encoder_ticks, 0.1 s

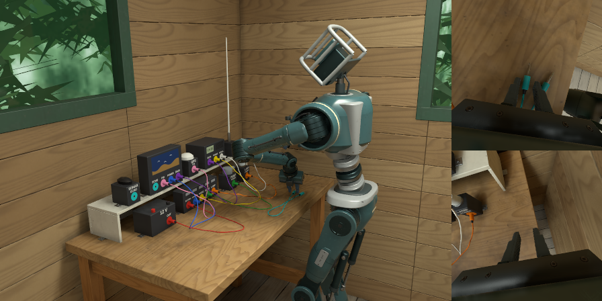R joints 84 88 -100 120 62 -52 42, 441 -397 980, 50 0 -87, 0 -100 0, 27. L joints 70 9 -115 109 41 -47 39, 274 -117 844, 8 -50 -87, -99 -16 0, 27. Torso joints 465. Base. Camera -486 1632 1559, 53 -81 -26, -84 -54 -3
3006,3046,909,3408,2749,1454,2527,27,2840,2148,741,3291,2515,1513,2495,27,465,0,0,2048

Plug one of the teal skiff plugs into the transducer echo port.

3006,3046,909,3408,2749,1454,2527,27,2825,2147,737,3277,2501,1518,2497,0,465,0,0,2048
